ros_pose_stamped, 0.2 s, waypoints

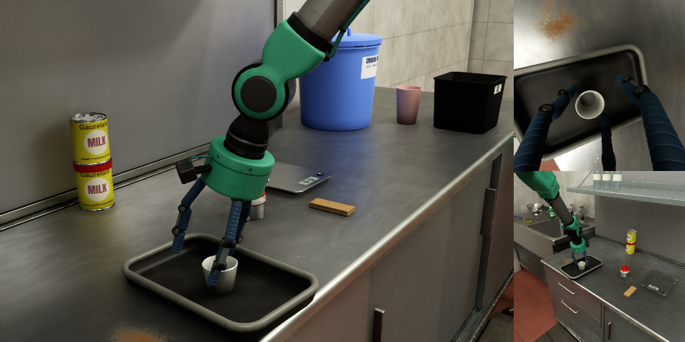R 348 810 55, 12 31 -94, 34 88 33, 88. Camera -496 857 482, 94 -15 -31, -16 -99 -1
pose: {position: {x: 0.3482, y: 0.8100, z: 0.0546}, orientation: {x: 0.182, y: 0.969, z: 0.164, w: 0.032}}
gripper: {position: 0.0882}

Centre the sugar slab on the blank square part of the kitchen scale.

pose: {position: {x: 0.3466, y: 0.8069, z: 0.0642}, orientation: {x: 0.182, y: 0.969, z: 0.163, w: 0.032}}
gripper: {position: 0.0932}
